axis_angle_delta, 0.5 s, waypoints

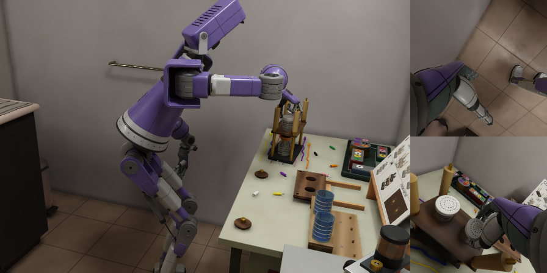R 547 54 970, 0 0 -100, 95 -30 0, 51, tips 15 13 124, 24 80 125, 6 79 125, -10 42 56. L 17 366 485, -53 -61 -59, -30 -52 80, 96, tips 15 12 123, 21 -106 124, 4 -106 125, -13 -107 122. Base. Camera 71 -1608 1512, 5 93 -37, 100 -3 5

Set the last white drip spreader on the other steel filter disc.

right position: 0.0 0.0 0.0; rotation: -0.38 -0.90 0.22 0.1; gripper: 7.3; thumb: 0.0 -1.3 0.0; index: 0.0 1.3 0.0; middle: 0.0 1.4 0.0; ring: 0.0 -0.1 0.5
left position: 0.0 0.0 0.0
base: 0.0 0.0 0.0
